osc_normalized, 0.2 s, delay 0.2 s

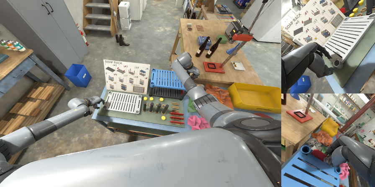R 566 -503 247, 0 -7 -100, -33 -94 7, 2, tips 16 36 123, 24 54 125, 6 55 124, -14 43 56. L 505 268 107, 0 0 -100, -78 62 0, 19, tips 16 -22 123, 26 -71 125, 6 -44 75, -13 -40 66. Base. Head -10 59. Camera 117 -11 856, 51 -9 -86, -17 -99 0

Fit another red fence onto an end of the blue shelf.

[-0.018, 0.013, 0.134, 0.000, 0.000, 0.014, 0.52, -0.001, -0.062, 0.000, 0.007, 0.079, -0.007, 0.000, 0.067, 0.000, -0.001, -0.007, 0.032, 0.000, 0.000, 0.000, 0.000, 0.000, 0.000, 0.60, 0.000, 0.000, 0.000, 0.000, 0.000, 0.000, 0.000, 0.000, 0.000, 0.000, 0.000, 0.000, 0.000, 0.000, 0.000, 0.000, 0.000]
